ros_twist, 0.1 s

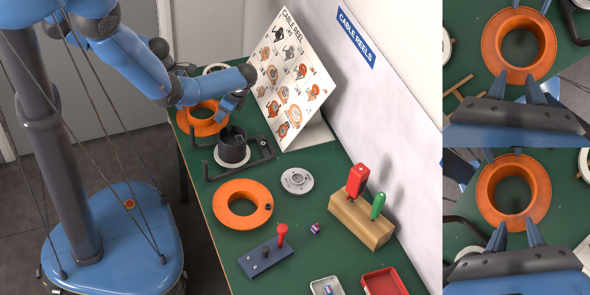R 441 2 49, -27 24 -93, 67 74 0, 40. L 334 99 49, 27 -24 -93, -67 -74 0, 40. Base. Camera 20 -1293 1496, 20 61 -77, 95 -31 0

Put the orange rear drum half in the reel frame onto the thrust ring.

right_twist: {linear: {x: -0.010, y: 0.008, z: -0.054}, angular: {x: 0.00, y: 0.00, z: 0.00}}
right_gripper: {position: 0.040}
left_twist: {linear: {x: 0.013, y: -0.012, z: -0.056}, angular: {x: 0.00, y: 0.00, z: 0.00}}
left_gripper: {position: 0.040}
cmd_vel: {linear: {x: 0.000, y: 0.000}, angular: {z: 0.00}}
